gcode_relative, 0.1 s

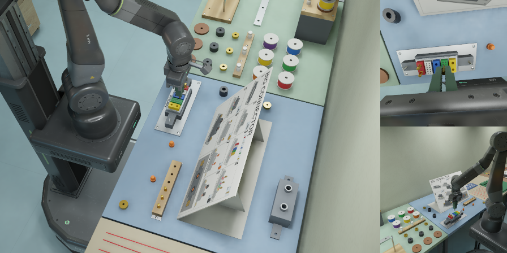R 316 128 105, 0 -1 -100, -2 -100 1, 6. Base. Camera 604 -683 1188, -17 53 -83, 95 30 0

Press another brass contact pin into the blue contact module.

G91 G1 X-0.8 Y5.0 Z-3.1 A0.0 B0.0 C0.0 S0.0
